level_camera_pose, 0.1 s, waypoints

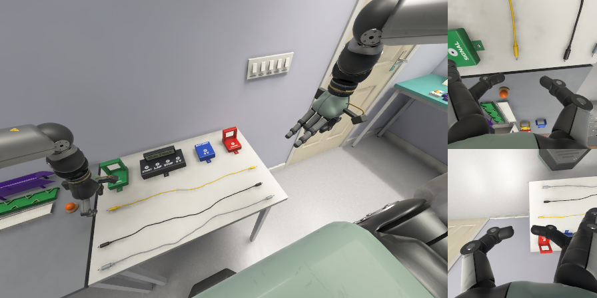R 301 357 402, 0 100 0, -92 0 -39, 26, tips 0 -23 129, 23 102 130, 0 21 131, -23 96 135. L -466 578 269, -14 99 -8, 23 -5 -97, 58, tips 0 39 136, 23 -103 129, 0 -37 137, -23 -103 129. Base. Camera 1477, 0 73 68, 100 0 0
R575589351500600500408500461026t500500500i500500500m500500500r500500500 L384645317486599492523495403058t500500500i500500500m500500500r500500500 B500500500

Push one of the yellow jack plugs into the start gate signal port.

R575589351500600500408500461027i500501499r500504496 L384650317486599492522496403059
